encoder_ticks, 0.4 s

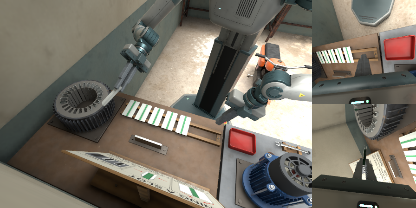R joints 27 34 -42 124 2 -63 -15, 681 -150 219, 89 22 -39, -45 41 -80, 11. L joints 84 58 -115 130 64 -51 98, 453 214 106, 11 -30 -95, -32 89 -32, 0. Torso joints 784. Base. Camera 919 258 670, -48 -42 -77, -68 73 2
2353,2436,1574,3454,2074,1328,1875,11,3008,2708,740,3528,2779,1465,3167,0,784,0,0,2048

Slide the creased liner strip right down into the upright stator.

2416,2375,1748,3310,2217,1227,2060,10,3008,2709,740,3529,2778,1465,3167,0,784,0,0,2048
